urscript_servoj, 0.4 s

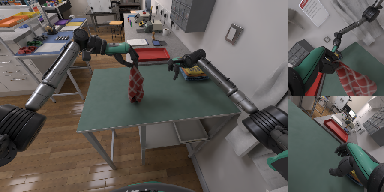R joints 45 37 -35 81 36 -58 19, 647 -266 1005, 17 1 -99, 98 8 17, 59, tips 15 10 124, 21 84 125, 4 84 125, -13 84 121, -28 87 109. L joints 60 16 -37 66 98 -74 -59, 557 -30 1132, 2 -48 -88, -2 87 -48, 0, tips 16 -48 121, 22 -57 125, 4 -54 125, -13 -51 122, -27 -52 109. Torso joints 364. Base. Head -8 45. Camera 92 -12 1423, 68 -10 -73, -14 -99 0
servoj([0.7834, 0.6540, -0.6090, 1.4071, 0.6368, -1.0041, 0.3248]) # right
rq_move(97) # right
set_thumb([0.015, 0.010, 0.124]) # right
set_index([0.021, 0.084, 0.125]) # right
set_middle([0.004, 0.084, 0.125]) # right
set_ring([-0.013, 0.084, 0.121]) # right
set_little([-0.028, 0.087, 0.109]) # right
servoj([1.0544, 0.2708, -0.6512, 1.1547, 1.7155, -1.2944, -1.0307]) # left
rq_move(255) # left
set_thumb([0.016, -0.048, 0.121]) # left
set_index([0.022, -0.057, 0.125]) # left
set_middle([0.004, -0.054, 0.125]) # left
set_ring([-0.013, -0.051, 0.122]) # left
set_little([-0.027, -0.052, 0.109]) # left
set_torso([0.364])
set_base([0.000, 0.000, 0.0000])
set_head([-0.1398, 0.7849])

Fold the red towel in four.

rq_move(96) # right
set_ring([-0.013, 0.085, 0.121]) # right
servoj([0.8973, 0.3622, -0.6091, 1.2991, 1.7345, -1.2588, -1.0591]) # left
set_thumb([0.018, -0.065, 0.112]) # left
set_index([0.020, -0.042, 0.120]) # left
set_middle([0.005, -0.047, 0.121]) # left
set_base([0.000, 0.000, -0.0001])
